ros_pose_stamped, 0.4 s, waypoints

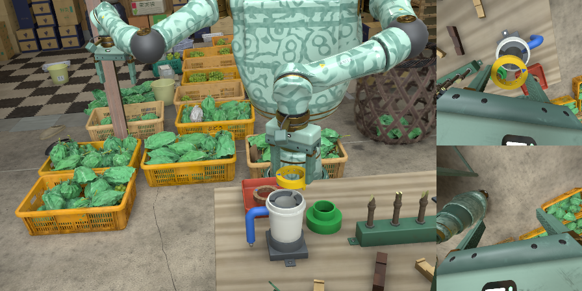R 155 -580 276, 0 0 -100, 0 -100 0, 110. L 534 70 205, -2 -1 -100, -34 -94 1, 72. Base. Camera 1340 195 706, -83 -31 -46, -30 95 -8
right_pose: {position: {x: 0.1548, y: -0.5798, z: 0.2762}, orientation: {x: 1.000, y: 0.000, z: 0.000, w: 0.000}}
right_gripper: {position: 0.1100}
left_pose: {position: {x: 0.5343, y: 0.0705, z: 0.2045}, orientation: {x: 0.985, y: -0.174, z: -0.007, w: 0.005}}
left_gripper: {position: 0.0716}
base: {forward: 0.0000, left: 0.0000, turn_left: 0.000}

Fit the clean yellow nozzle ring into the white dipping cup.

right_pose: {position: {x: 0.1547, y: -0.5798, z: 0.2762}, orientation: {x: 1.000, y: 0.000, z: 0.000, w: 0.000}}
left_pose: {position: {x: 0.5522, y: 0.0589, z: 0.1843}, orientation: {x: 0.990, y: -0.141, z: -0.004, w: 0.003}}
left_gripper: {position: 0.0618}
base: {forward: -0.0001, left: 0.0001, turn_left: 0.000}
